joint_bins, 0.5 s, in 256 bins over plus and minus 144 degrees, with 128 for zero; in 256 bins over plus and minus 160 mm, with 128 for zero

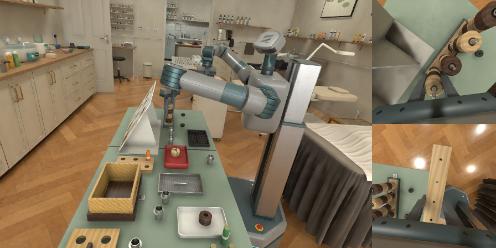R joints 121 53 -97 136 -64 90 -24, 396 -236 187, 0 0 -100, -97 -26 0, 50. L joints 104 17 -101 99 102 -81 49, 575 10 80, 0 0 -100, -50 -86 0, 40. Torso joints 538. Base. Camera 276 1200 580, 14 -90 -42, -98 -19 9

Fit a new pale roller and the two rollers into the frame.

128 128 128 128 128 128 128 79 128 128 128 128 128 128 128 112 128 128 128 128
